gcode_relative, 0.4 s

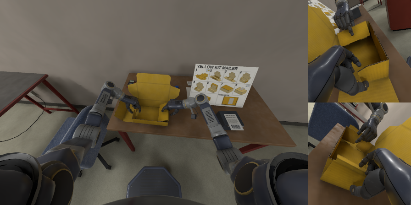R 496 -94 60, 5 34 -94, 21 91 35, 32, tips 15 15 124, 15 82 126, 7 43 73, -10 40 66, -21 39 59. L 512 130 52, -25 -20 -95, -4 98 -19, 24, tips 15 -19 124, 15 -74 125, 6 -43 74, -10 -40 67, -21 -39 60. Base. Head 0 52. Camera 107 -1 665, 62 0 -78, 0 -100 0

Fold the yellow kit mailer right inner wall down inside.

T1 G91 G1 X0.7 Y0.7 Z3.7 A3.6 B-0.7 C-0.4 S32.6
T1 M100 (middle) -1.1 0.0 1.1
T2 G91 G1 X7.3 Y4.6 Z-4.5 A0.0 B0.0 C0.0 S24.5
T2 M100 (ring) -0.1 0.6 -1.1
